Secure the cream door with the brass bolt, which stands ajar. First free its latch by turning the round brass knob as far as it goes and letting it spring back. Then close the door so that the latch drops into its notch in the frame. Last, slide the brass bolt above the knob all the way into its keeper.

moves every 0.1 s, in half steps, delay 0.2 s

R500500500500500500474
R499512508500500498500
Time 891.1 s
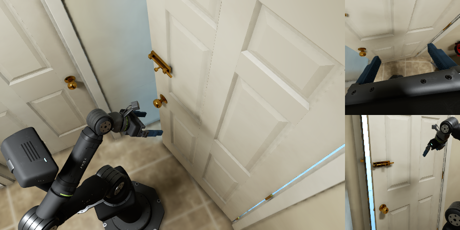C564 R479770371570566526557471423110

R498530522502500496500
R496552538505498492500
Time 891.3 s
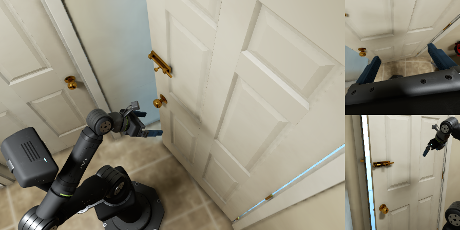C564 R479771372571566526556470423110

R493572554505498488500
R490584561507498487500
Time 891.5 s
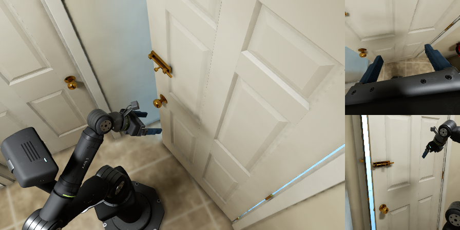C564 R479776376572563528556470423084

R490588563507498487500
R488586561507498487500
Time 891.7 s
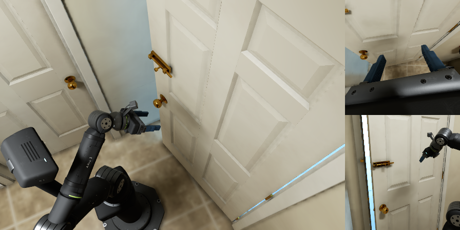C564 R478785382575559529555469422084

R488586561507498487500
R486586561507496487500
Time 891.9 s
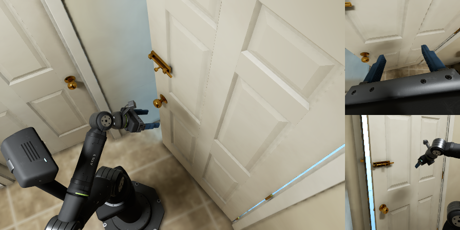C564 R477795389578554531553468422084

R486586561509496487500
R486586559509496487500
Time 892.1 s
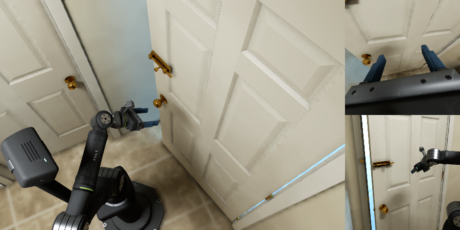C564 R475804396581549534552467421084

R484588561507496485500
R485586557507496487500
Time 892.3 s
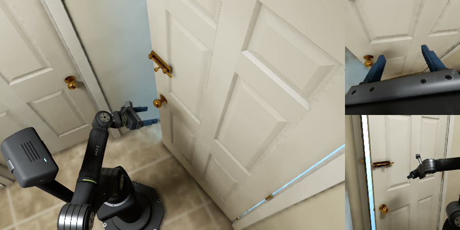C564 R474814403583543536552467421084

R485588557509494487500
R485590555509494487500
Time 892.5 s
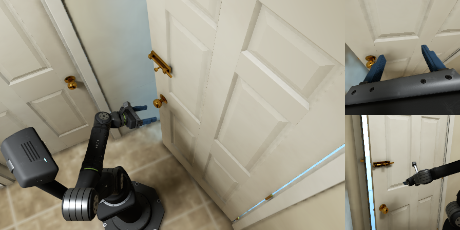C564 R472823409584537538551467421084

R483592555507492487500
R485592555507492489500
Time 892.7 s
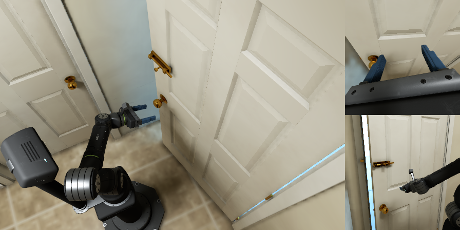C564 R470833415585532541551467421084

R487590553509490489500
R487592551511490489500
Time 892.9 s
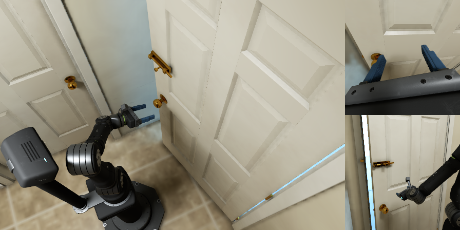C564 R468843421585526545552466421084

R489594551511488487500
R491594551511488487500
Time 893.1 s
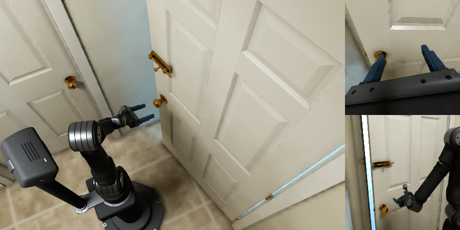C564 R467853427585521549553467422084

R491594549513488489500
R492594547513486489500
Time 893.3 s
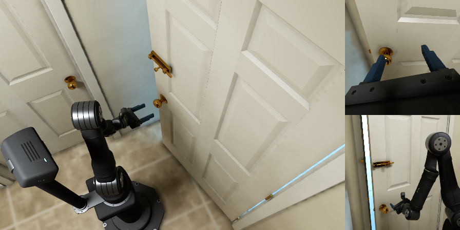C564 R466863432583514554555467423084

R492588543511486489500
R493576535509488491500
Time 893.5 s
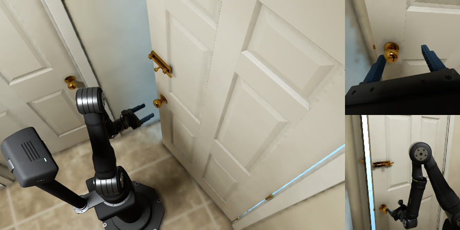C564 R465873438581508558558469424084

R496550524509492495500
R499526512504496496500
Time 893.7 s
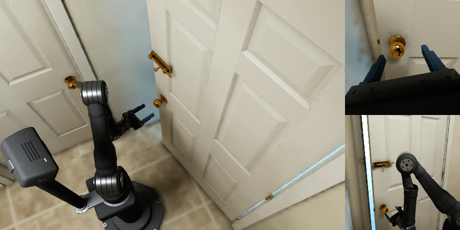C564 R464882442578503562560470426084

hold
hold
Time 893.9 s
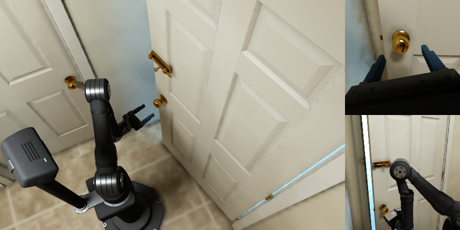C564 R464885443577500563561471426084

hold
hold
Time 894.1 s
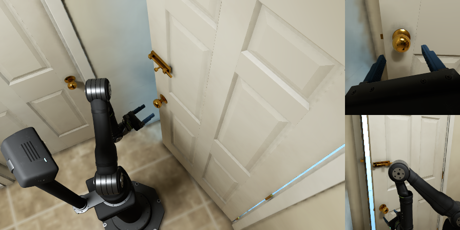C564 R464885443577500564561470426084

R511500513
R526500525
R541502536500498500500
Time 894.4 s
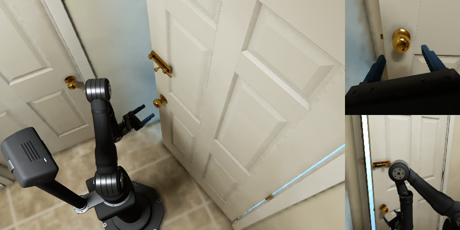C564 R464885444577500564561470426084

R550502545
R552500545
